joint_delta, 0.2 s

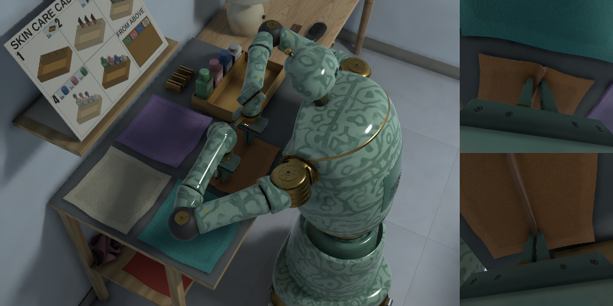R joints 116 11 -94 121 -118 102 -9, 389 8 16, -1 1 -100, 100 -6 -1, 5. L joints 97 52 -73 141 132 -125 39, 398 187 16, 1 0 -100, 100 -5 1, 15. Torso joints 123. Base. Camera -99 1081 1481, 28 -54 -79, -88 -47 1

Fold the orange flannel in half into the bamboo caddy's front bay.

R498500497499497499500495 L498500500499498500498492 B500500500
